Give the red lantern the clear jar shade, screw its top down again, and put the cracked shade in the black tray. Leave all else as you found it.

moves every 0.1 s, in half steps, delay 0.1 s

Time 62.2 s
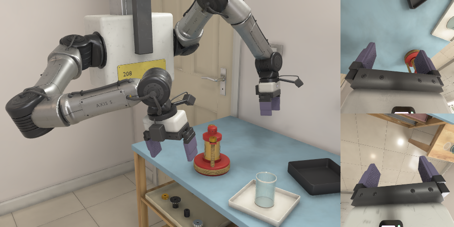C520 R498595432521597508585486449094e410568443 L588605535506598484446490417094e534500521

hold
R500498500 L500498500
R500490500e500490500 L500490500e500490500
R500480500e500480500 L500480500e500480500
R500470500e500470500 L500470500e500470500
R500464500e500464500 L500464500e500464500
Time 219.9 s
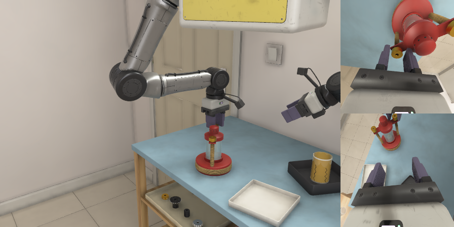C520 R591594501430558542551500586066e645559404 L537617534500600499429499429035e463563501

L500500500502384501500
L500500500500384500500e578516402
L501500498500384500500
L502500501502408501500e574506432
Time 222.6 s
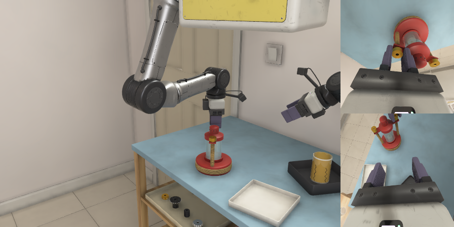C520 R591594501430557542551500586066e645559403 L537617535500600500487500401025e478568479

L499500502500618500500e431478609
L500500500500618500500
L500500500500618500500
L500500500500618500500
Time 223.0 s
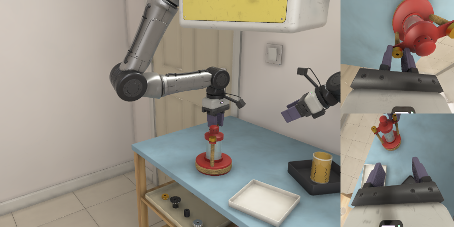C520 R591594502430557542551500586066e645559403 L537617535500600500418500443025e463564500

L500500500500618500500e473462609
L500500500500616500500
L500500500500616500500
L500500500500618500500
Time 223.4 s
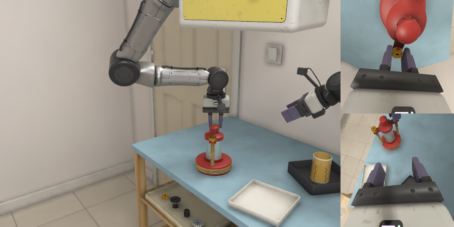C520 R591594502430557542551500586066e645559403 L537617535500600500402500522025e458557522

L500500500500618500500
L500500500500616500500
L500500500500616500500
L500500500500616500500
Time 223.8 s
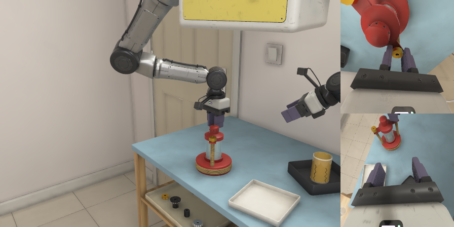C520 R591594502430557542551500586066e645559403 L537617535500600500451500587025e458550538

L500500500500616500500
L500500500500616500500
L500500500500618500500
L500500500500618500500
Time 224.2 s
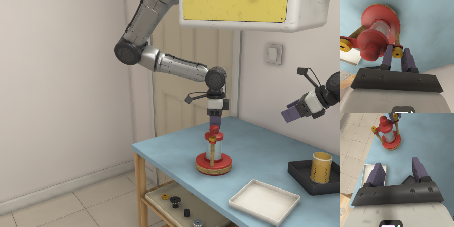C520 R591594502430558542551500586066e645559403 L537617535500600500532500595025e462544549

L500500500500616500500
L500500500500616500500
L500500500500616500500
L500500500500616500500
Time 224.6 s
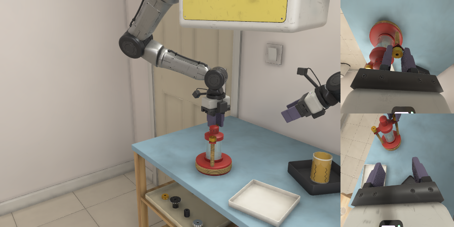C520 R591594502430558542551500586066e645559403 L537617535500600500592500540025e465539558

L500500500500616500500
L500500500500616500500
L500500500500618500500
L500500500500618500500
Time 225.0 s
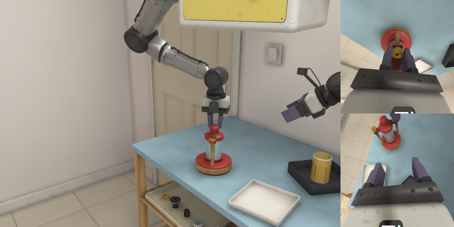C520 R591594502430558542551500586066e645559403 L537617535500600500591500459025e470536564

L500500500500616500500
L500500500500608500500
L500500500500596500500
L500500500500568500500
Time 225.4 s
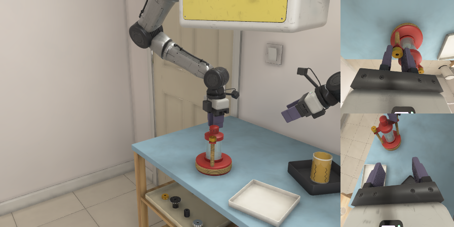C520 R591594501430558542551500586066e645559403 L537617535500600500534500406025e474532569

L500500500500534500500
hold
hold
L500500500500498500510
